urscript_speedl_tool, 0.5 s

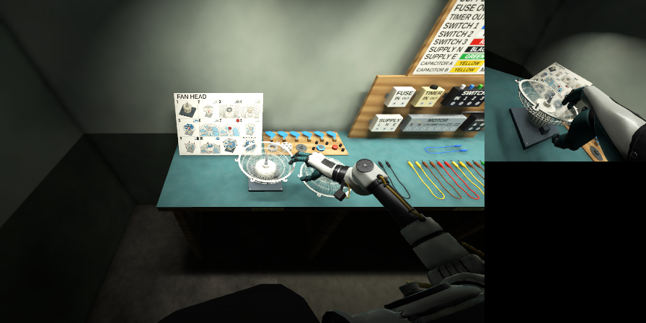R 214 575 506, -51 77 38, -52 -63 58, 61, tips 15 8 124, 24 85 126, 6 84 125, -10 40 66, -21 39 59. Base. Head -15 46. Camera 708, 0 72 69, 100 0 0

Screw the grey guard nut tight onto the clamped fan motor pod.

speedl(in_tool([-0.083, 0.034, -0.165, 0.47, -0.07, 0.16]), a=5)
rq_move(93)
set_thumb([0.000, 0.000, 0.000])
set_index([0.000, 0.000, 0.000])
set_middle([0.000, 0.000, 0.000])
set_ring([0.000, 0.000, 0.000])
set_little([0.000, 0.000, 0.000])
set_base([0.000, 0.000, 0.000])
set_head([0.00, 0.00])
